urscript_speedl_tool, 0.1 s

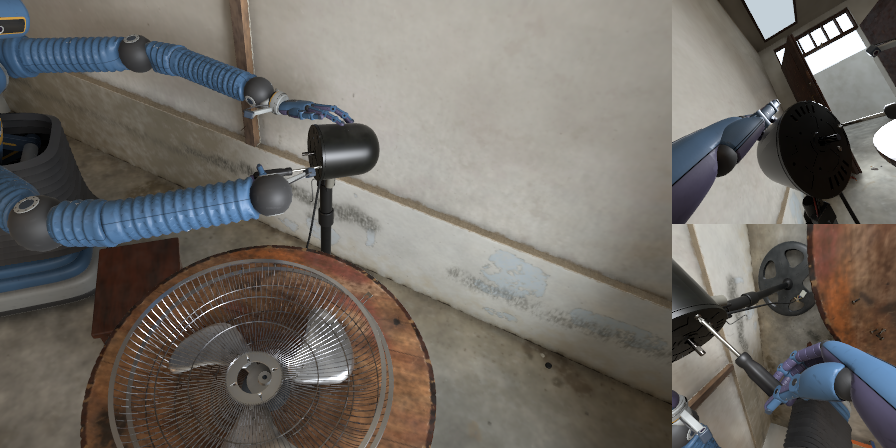R -148 771 885, -30 9 95, 2 100 -9, 20, tips 13 27 144, 24 62 143, 6 63 144, -10 47 136. L -15 799 1052, 51 65 -56, -72 68 13, 14, tips 62 -120 84, 30 -146 125, -13 -152 129, -20 -141 127. Camera 1616, 3 73 68, 100 -5 0

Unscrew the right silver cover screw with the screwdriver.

speedl(in_tool([0.001, 0.000, 0.002, 0.00, 0.00, 0.00]), a=5) # right
rq_move(243) # right
set_thumb([0.000, 0.000, 0.000]) # right
set_index([0.000, 0.000, 0.000]) # right
set_middle([0.000, 0.000, 0.000]) # right
set_ring([0.001, -0.012, -0.015]) # right
speedl(in_tool([-0.002, 0.000, -0.001, 0.00, 0.00, 0.00]), a=5) # left
rq_move(255) # left
set_thumb([0.000, 0.000, 0.000]) # left
set_index([0.000, 0.000, 0.000]) # left
set_middle([0.000, 0.000, 0.000]) # left
set_ring([0.000, 0.000, 0.000]) # left
